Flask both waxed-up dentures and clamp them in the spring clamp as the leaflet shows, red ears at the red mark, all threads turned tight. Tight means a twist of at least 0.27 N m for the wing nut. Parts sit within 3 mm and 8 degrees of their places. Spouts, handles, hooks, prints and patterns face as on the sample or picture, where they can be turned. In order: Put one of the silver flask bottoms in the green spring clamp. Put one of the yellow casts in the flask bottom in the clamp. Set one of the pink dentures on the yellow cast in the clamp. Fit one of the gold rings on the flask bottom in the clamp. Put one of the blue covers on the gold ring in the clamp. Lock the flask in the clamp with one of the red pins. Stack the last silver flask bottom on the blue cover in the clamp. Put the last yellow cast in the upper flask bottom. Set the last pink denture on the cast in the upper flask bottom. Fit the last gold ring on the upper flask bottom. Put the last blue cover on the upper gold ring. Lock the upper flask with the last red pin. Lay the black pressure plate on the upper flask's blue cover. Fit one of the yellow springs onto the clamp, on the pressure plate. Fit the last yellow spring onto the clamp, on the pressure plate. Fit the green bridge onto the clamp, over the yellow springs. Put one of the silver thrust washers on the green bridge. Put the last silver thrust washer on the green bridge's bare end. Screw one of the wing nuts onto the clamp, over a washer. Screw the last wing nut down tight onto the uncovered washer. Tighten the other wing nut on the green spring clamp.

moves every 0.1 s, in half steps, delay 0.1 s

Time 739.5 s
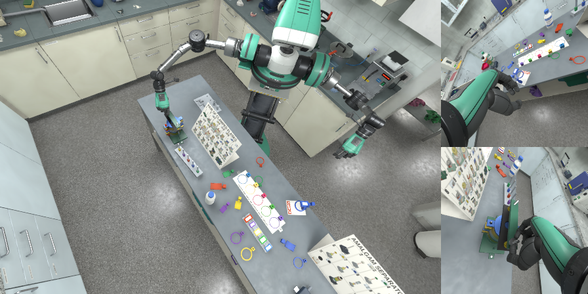C562 R445762446500600508526508404008t518530607i518562608m506544563r490543556l478542551e486699531 L678724370500600500562500578018t515469624i523436625m506437625r490460566l478461559e727715454

Rt500497500i500503500
R500498500t499495500i499506500m500499504r500498502l500499501
Rm500500506r500499504l501498505
Rm500500506r500499504l500499503
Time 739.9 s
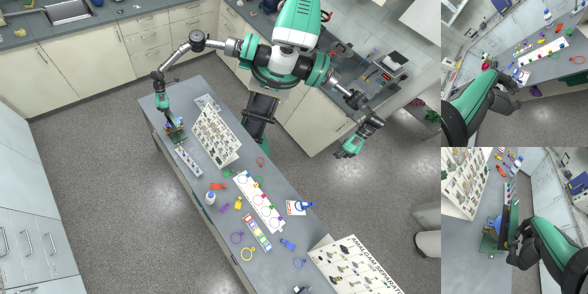C562 R445762446500600508526508404013t517527607i518566608m506544564r490542557l478542551e486699531 L678724370500600500562500578018t515469624i523436625m506437625r490460566l478461559e727715454

Rt500500499m500500506l501499505
Rm500499505r500499505l500499504
Rr500499505
Rl500499502
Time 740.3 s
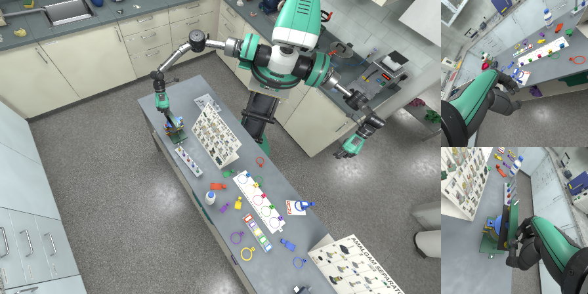C562 R445761446500600508526508404016t517525606i517569608m506543573r490541562l478540557e486699531 L678724370500600500562500578018t515469624i523436625m506437625r490460566l478461559e727715454

R500494500
R500476500r500500501
R510462507
R538470527500496498500
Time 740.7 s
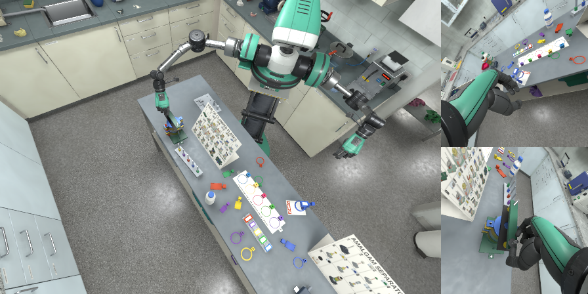C562 R445760446500600508526508404016t517525606i517569608m506543574r490540566l478539559e486699531 L678724370500600500562500578018t515469624i523436625m506437625r490460566l478461559e727715454

R567490548498494500500t500498500i500501499
R588524564498492500500
R598550570498488498500t500499500i500501500
R602564573500482498500
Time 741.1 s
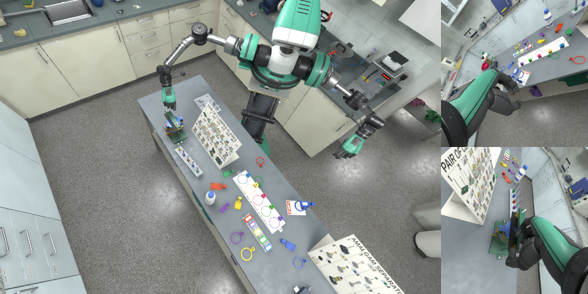C562 R457758454500600507529507405018t517524606i517570607m506543574r490540566l478539559e490694544 L678724369500600500562500578018t515469624i523436625m506437625r490460566l478461559e727715454

R600564571498476498500
R600564571498468498500
R600566571496460498500
R604566565496452498500e522504533
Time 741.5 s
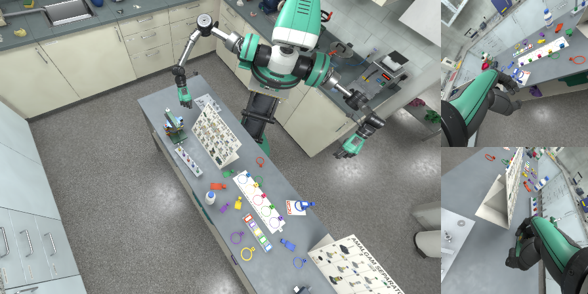C562 R480772471499600505548505412018t517524606i517570608m506543574r490540566l478539559e498689559 L678724370500600500562500578018t515469624i523436625m506437625r490460566l478461559e727715454

R607564551496446498500
R609562525496440496500
R600560504496442496500
R578560495498454496500
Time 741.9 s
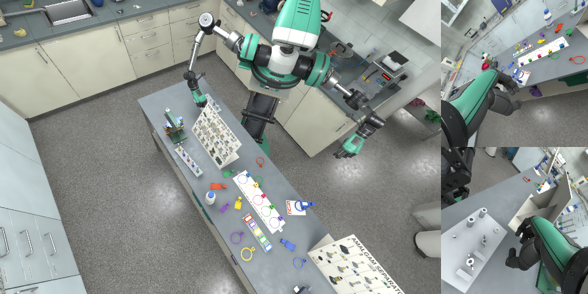C562 R502785480500600502578501438018t517524606i517570608m506543574r490540566l478539559e497692558 L679724370500600500562500578018t515469624i523436625m506437625r490460566l478461559e727715454

R551558493498470498500
R524546498500486500500
R506530500500496500500
R500514500
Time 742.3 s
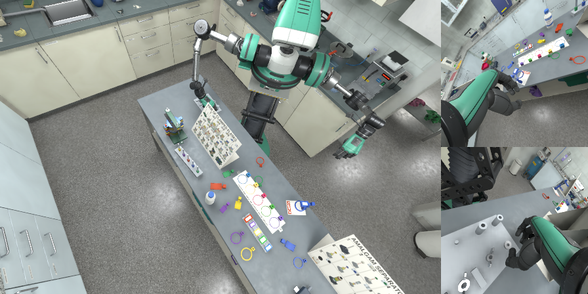C562 R511796479500600501588500453018t517524606i517570608m506543574r490540566l478539559e492695550 L678724369500600500562500578018t515469624i523436625m506437625r490460566l478461559e727715454

hold
hold
R498514500
R498530498
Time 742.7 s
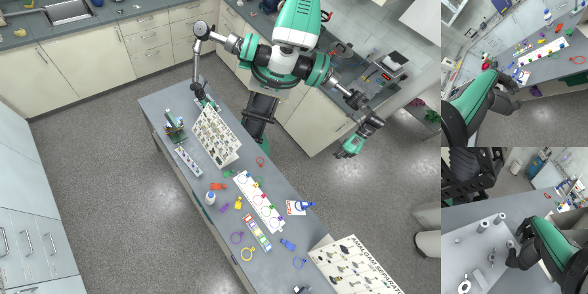C562 R511797479501600501588500453018t517524606i517570608m506543574r490540566l478539559e492695549 L679724370500600500562500578018t515469624i523436625m506437625r490460566l478461559e727715454

R498534500
R498528500
R500514500
hold
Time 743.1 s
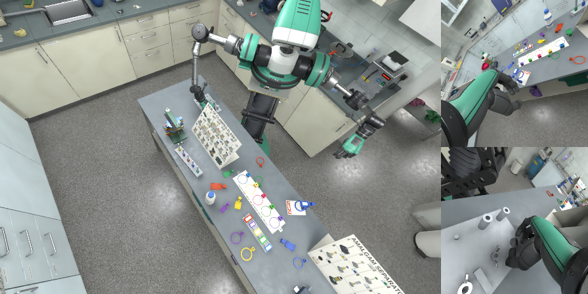C562 R511804478501600501588499453018t517524606i517570607m506543574r490540566l478539559e490697546 L678724370500600500562500578018t515469624i523436625m506437625r490460566l478461559e727715454

R500504502
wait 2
R500502502t500500501
Rt500502500i500498501
R500502500t500505500i500496501
hold
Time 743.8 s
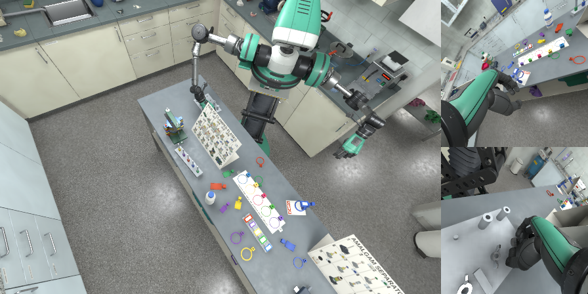C562 R511803478501600501588500453015t517525606i517569607m506543574r490540566l478539559e490697546 L679724370500600500562500578018t515469624i523436625m506437625r490460566l478461559e727715454

R498502502t501504500i501495500
Ri501495500
Ri500495500
Rt500502500i500496500
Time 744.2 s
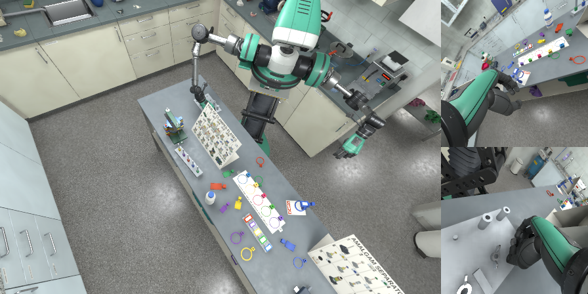C562 R511804478501600501588500453009t517529606i518564607m506543574r490540566l478539559e490697546 L679724370500600500562500578018t515469624i523436625m506437625r490460566l478461559e727715454

Ri500496501
Rt500499500i500499500
Rt500501499i500498499m500500499r500500499l501500499
Rt500503498i500497498m500500497r500500497l501501498
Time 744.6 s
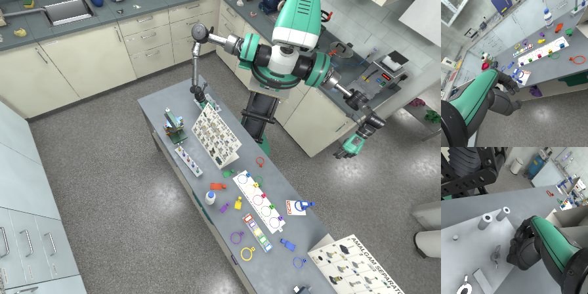C562 R511803478501600501588500453009t517529606i518563608m506543574r490540566l478539559e490697546 L679724370500600500562500578018t515469624i523436625m506437625r490460566l478461559e727715454

Ri501496499l501500497
Rt500503499m500500497r500500497
Rt500503499i501495499m500500497r500500497l500500498
Rt500504499i501494498m500500497r500500497l500501498
